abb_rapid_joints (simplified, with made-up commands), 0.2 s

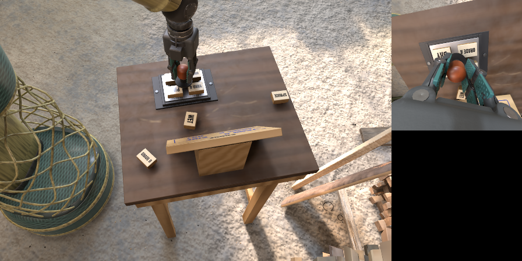R joints 134 -8 35 96 -29 -45 147, 696 137 81, 0 -1 -100, 100 -10 0, 33. Torso joints 600. Base. Camera 842 -423 753, -10 48 -87, 98 18 -1
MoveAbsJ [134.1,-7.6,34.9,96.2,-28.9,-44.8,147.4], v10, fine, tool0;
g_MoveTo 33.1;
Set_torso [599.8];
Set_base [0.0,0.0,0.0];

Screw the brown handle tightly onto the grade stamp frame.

MoveAbsJ [136.8,-12.0,30.5,96.0,-19.2,-43.0,166.2], v100, fine, tool0;
g_MoveTo 23.7;
Set_torso [598.5];
Set_base [-0.1,0.0,0.0];
